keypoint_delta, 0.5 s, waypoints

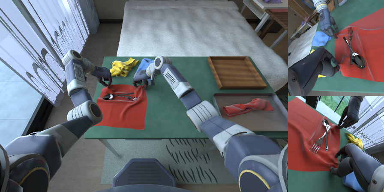R -21 635 493, 0 100 0, -96 0 29, 25, tips 15 19 125, 15 74 126, 6 44 74, -9 40 66, -21 39 59. L -224 615 495, -1 100 -1, -95 -2 -30, 0, tips 15 -41 123, 16 -55 124, 6 -45 63, -10 -43 56, -22 -42 51. Base. Head 0 57. Camera 1452, 0 83 56, 100 0 0

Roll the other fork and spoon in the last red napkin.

R500506501495500501504500498t500500500i500500500m500500499r500500500l500500500 L500500500t502486494i502514494m500500500r500500500l500500500 B500500500
